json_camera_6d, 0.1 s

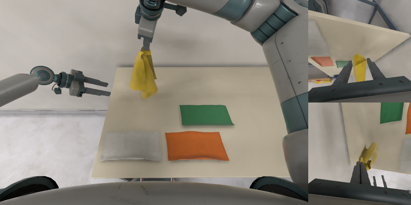R -33 -237 539, -14 19 97, -22 95 -22, 2. L -253 -71 678, 71 13 70, -38 -76 53, 58. Base. Head 0 55. Camera 1489, 0 -57 -82
{"right": {"position": [-0.033, -0.237, 0.539], "rotation": [0.965, 0.245, 0.092, -0.221, 0.951, -0.217], "gripper": 0.002}, "left": {"position": [-0.253, -0.071, 0.678], "rotation": [-0.598, 0.637, 0.486, -0.380, -0.760, 0.527], "gripper": 0.058}, "base": [0.000, 0.000, 0.000], "head": [0.001, 0.959]}

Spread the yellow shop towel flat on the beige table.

{"right": {"position": [-0.031, -0.248, 0.545], "rotation": [0.922, 0.385, 0.036, -0.368, 0.902, -0.227], "gripper": 0.000}, "left": {"position": [-0.242, -0.069, 0.677], "rotation": [-0.531, 0.686, 0.497, -0.467, -0.727, 0.504], "gripper": 0.055}, "base": [0.000, 0.000, 0.000], "head": [0.000, 0.959]}
